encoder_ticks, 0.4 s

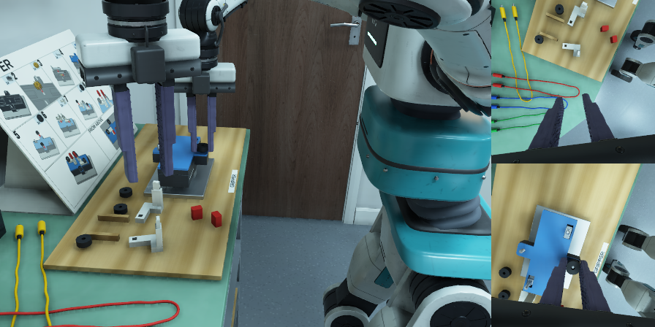R joints 103 16 -105 92 -78 79 151, 452 -30 93, 0 0 -100, -98 -20 0, 22. L joints 132 53 -124 100 -66 88 -17, 451 301 210, 0 0 -100, -84 -54 0, 34. Torso joints 372. Base. Camera 278 780 469, 9 -89 -45, -99 -11 3
3215,2227,855,3090,1160,2942,3770,22,3548,2647,642,3186,1294,3045,1849,34,372,0,0,2048

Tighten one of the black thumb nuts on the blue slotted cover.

3218,2225,849,3092,1163,2937,3876,36,3548,2646,642,3186,1294,3046,1849,34,372,0,0,2048
